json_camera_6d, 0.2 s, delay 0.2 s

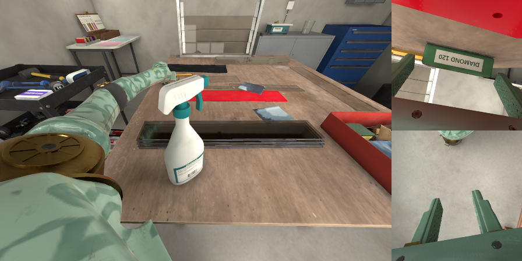R 338 250 140, -24 84 48, -33 -54 78, 41. L -169 -316 831, -5 -21 98, -100 4 -4, 109. Base. Head 50 42. Camera 355, 0 -74 -67
{"right": {"position": [0.338, 0.250, 0.140], "rotation": [-0.913, -0.032, -0.407, -0.327, -0.540, 0.776], "gripper": 0.041}, "left": {"position": [-0.169, -0.316, 0.831], "rotation": [0.031, 0.977, 0.210, -0.998, 0.040, -0.039], "gripper": 0.109}, "base": [0.000, 0.000, 0.000], "head": [0.872, 0.734]}

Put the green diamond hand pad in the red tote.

{"right": {"position": [0.338, 0.250, 0.140], "rotation": [-0.913, -0.032, -0.407, -0.327, -0.539, 0.776], "gripper": 0.041}, "left": {"position": [-0.169, -0.318, 0.841], "rotation": [0.031, 0.977, 0.211, -0.998, 0.040, -0.039], "gripper": 0.109}, "base": [0.000, 0.000, 0.000], "head": [0.872, 0.734]}
